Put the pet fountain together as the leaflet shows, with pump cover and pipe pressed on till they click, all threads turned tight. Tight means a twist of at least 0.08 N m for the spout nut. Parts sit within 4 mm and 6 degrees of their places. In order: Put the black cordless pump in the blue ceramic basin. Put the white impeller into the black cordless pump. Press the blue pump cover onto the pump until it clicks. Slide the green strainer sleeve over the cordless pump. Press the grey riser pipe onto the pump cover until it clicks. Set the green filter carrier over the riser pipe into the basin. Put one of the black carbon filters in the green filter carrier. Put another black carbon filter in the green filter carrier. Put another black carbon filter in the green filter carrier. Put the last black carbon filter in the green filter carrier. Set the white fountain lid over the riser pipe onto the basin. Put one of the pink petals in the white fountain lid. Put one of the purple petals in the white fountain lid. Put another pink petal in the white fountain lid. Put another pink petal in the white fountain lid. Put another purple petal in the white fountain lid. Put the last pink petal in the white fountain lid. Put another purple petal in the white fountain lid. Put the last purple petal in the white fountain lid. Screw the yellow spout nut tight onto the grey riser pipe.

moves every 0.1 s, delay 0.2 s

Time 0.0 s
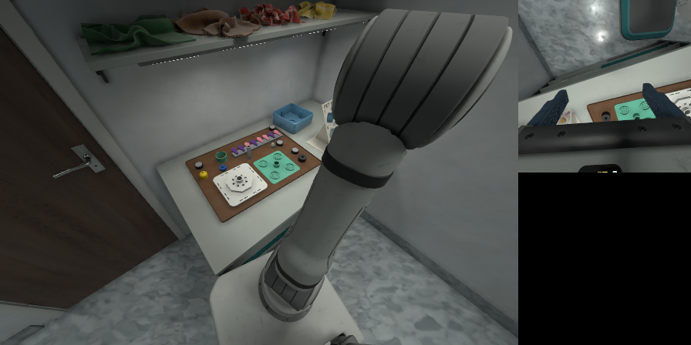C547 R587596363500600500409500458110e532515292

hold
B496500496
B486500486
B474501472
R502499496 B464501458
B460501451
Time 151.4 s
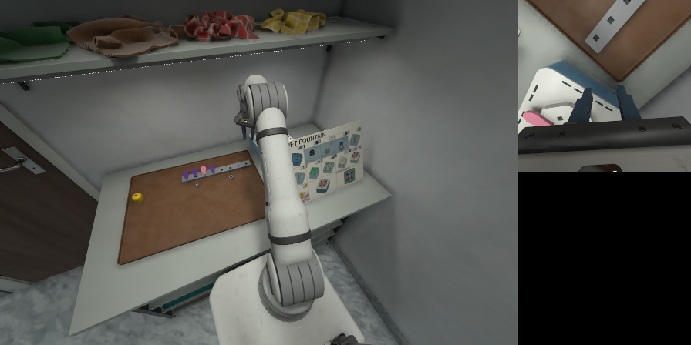C547 R483642438500600500406500533035e504551354

R442514472500475501500
R443515472500476500500
R443518472500476500500
R448522474500478500500
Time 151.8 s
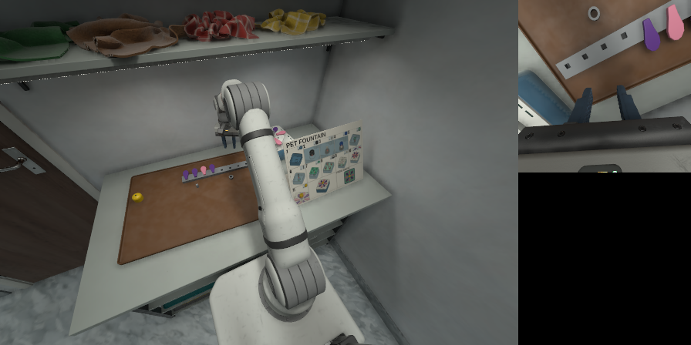C547 R460647426500600499400500499035e493549349

R456526478500481501500
R469528484499487501500
R484526492500493500500
R494521497500498500500
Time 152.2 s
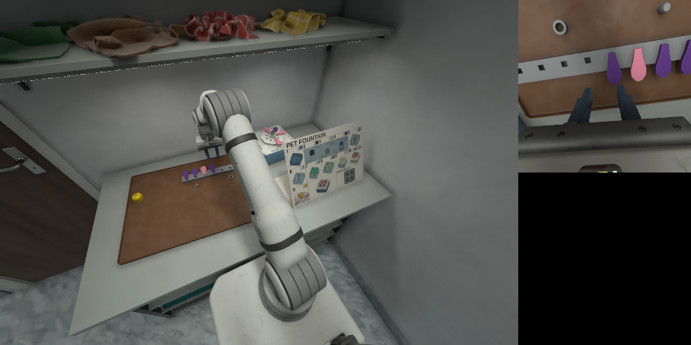C547 R440657416500600500405500470035e482552346

R499512499
R500505500
R500501500
hold
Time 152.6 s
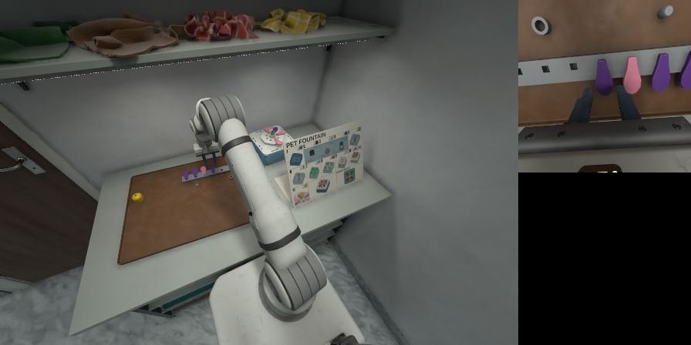C547 R437664415500600499406500466035e478557347

hold
hold
hold
R501505500500499500500
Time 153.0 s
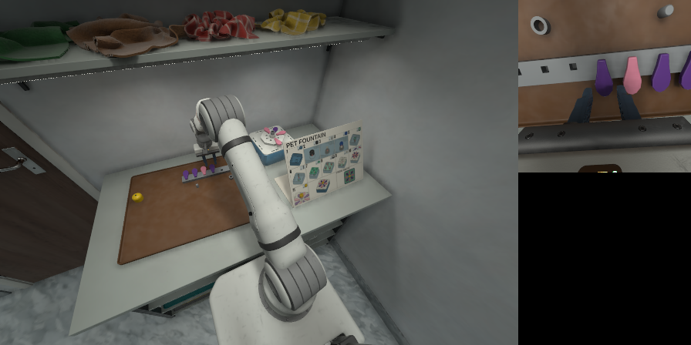C547 R437665415500600499406500467035e478557347

R501511499
R501514499
R501512499500500500465
R500507500
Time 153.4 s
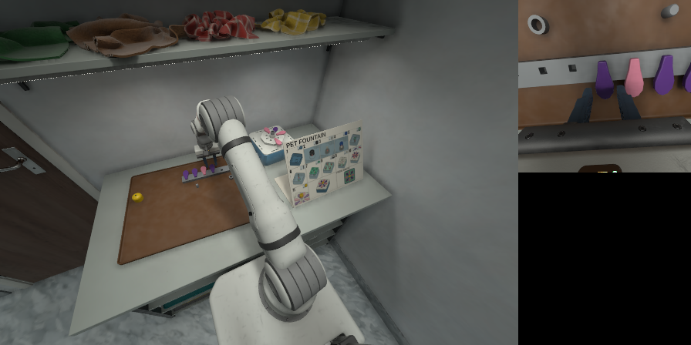C547 R437668414500600499406500466035e477558348

hold
hold
R500499500
R501489500
